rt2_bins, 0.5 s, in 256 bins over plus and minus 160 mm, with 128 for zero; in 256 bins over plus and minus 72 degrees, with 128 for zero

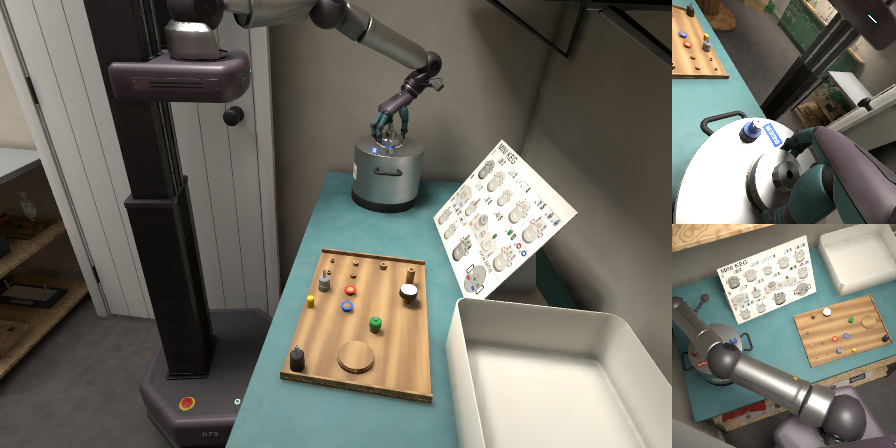R 568 202 996, 0 0 -100, -95 -30 0, 71, tips 14 4 125, 24 91 125, 6 91 125, -10 40 59, -21 40 54. Base. Camera 285 -992 1394, 9 85 -51, 100 -8 4

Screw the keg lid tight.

0 128 129 127 128 129 30 104 128 128 128 128 128 128 128 127 129 128 129 126 128 129 126 128 128 128
